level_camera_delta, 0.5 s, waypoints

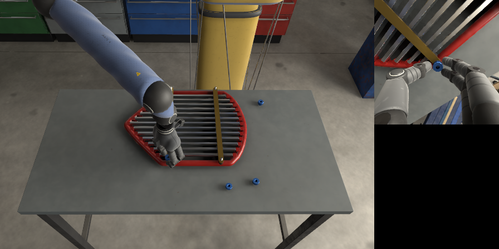R -63 960 548, 0 100 0, 69 0 -72, 23, tips 0 -23 176, 15 22 178, -15 22 178. Base. Camera 1881, 1 81 59, 100 -1 0

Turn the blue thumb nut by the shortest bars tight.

R499501497501388500501t500500500i500500500m500500500 B500500500
